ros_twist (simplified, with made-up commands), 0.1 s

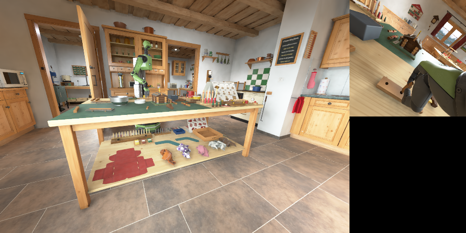R 396 -536 800, 9 -9 -99, 69 -72 13, 2, tips 18 33 106, 18 57 108, 6 43 65, -10 42 57. Base. Camera 1346 -1952 988, -34 90 -27, 93 36 2

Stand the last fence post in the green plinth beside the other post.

twist: {linear: {x: 0.002, y: -0.008, z: 0.112}, angular: {x: -0.12, y: -0.09, z: 0.18}}
gripper: {position: 0.000}
thumb: {thumb_x: 0.000, thumb_y: 0.000, thumb_z: 0.000}
index: {index_x: 0.000, index_y: 0.000, index_z: 0.000}
middle: {middle_x: 0.000, middle_y: 0.000, middle_z: 0.000}
ring: {ring_x: 0.000, ring_y: 0.000, ring_z: 0.000}
cmd_vel: {linear: {x: 0.000, y: 0.000}, angular: {z: 0.00}}
